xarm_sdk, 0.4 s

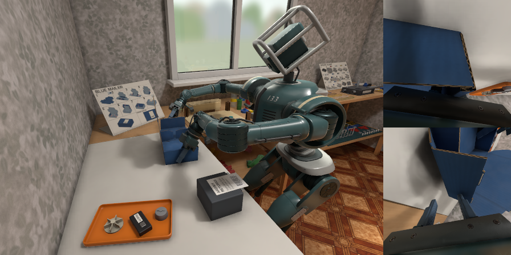R 537 -300 87, 57 59 -58, -6 73 68, 50. L 504 7 22, 55 15 -82, -7 99 13, 18. Base. Camera 536 751 495, -12 -91 -40, -99 14 -3
right.set_servo_cartesian([536.8, -299.8, 87.3, 130.3, 26.9, 156.9])
right.set_gripper_position(383)
left.set_servo_cartesian([504.1, 6.9, 22.2, 170.8, 33.7, 178.8])
left.set_gripper_position(141)
base.move(0.0, 0.0, 0.0)

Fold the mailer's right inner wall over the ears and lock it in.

right.set_servo_cartesian([531.9, -239.5, 82.6, 130.6, 26.5, 157.3])
left.set_servo_cartesian([505.0, 7.4, 17.3, 170.6, 34.4, 178.6])
left.set_gripper_position(140)
